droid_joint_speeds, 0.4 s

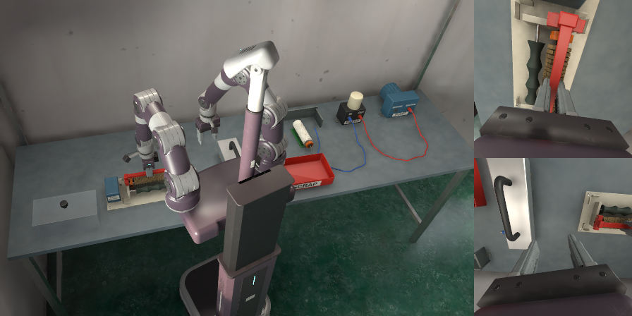R joints -25 8 24 117 0 31 25, 341 -61 1092, 0 0 -100, 0 100 0, 58. L joints 2 32 36 99 0 12 -107, 400 201 940, 1 0 -100, 97 -25 1, 15. Torso joints 835. Base. Camera -791 550 2411, 55 -38 -75, -50 -86 7

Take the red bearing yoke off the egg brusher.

[0.00, -0.01, 0.00, 0.01, 0.00, -0.01, 0.01, 0.38, 0.00, -0.08, -0.01, 0.06, 0.00, 0.03, 0.00, 1.00, 0.000, 0.000, 0.000, 0.000]
